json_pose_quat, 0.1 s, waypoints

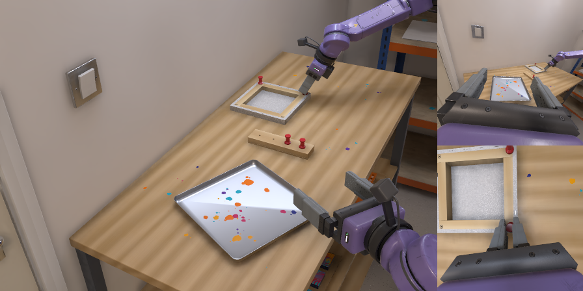R 500 -468 41, 42 -11 -90, -24 -97 0, 16. L 457 381 300, 60 -80 -7, -80 -60 -5, 94. Base. Camera 504 1014 819, 17 -81 -56, -98 -17 -5
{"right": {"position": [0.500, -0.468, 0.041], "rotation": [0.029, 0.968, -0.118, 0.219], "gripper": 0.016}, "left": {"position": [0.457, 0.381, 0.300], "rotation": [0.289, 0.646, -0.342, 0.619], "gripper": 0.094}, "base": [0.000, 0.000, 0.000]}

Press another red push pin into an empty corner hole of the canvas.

{"right": {"position": [0.500, -0.467, 0.040], "rotation": [0.029, 0.969, -0.119, 0.214], "gripper": 0.000}, "left": {"position": [0.459, 0.379, 0.300], "rotation": [0.289, 0.646, -0.343, 0.618]}, "base": [0.000, 0.000, -0.001]}
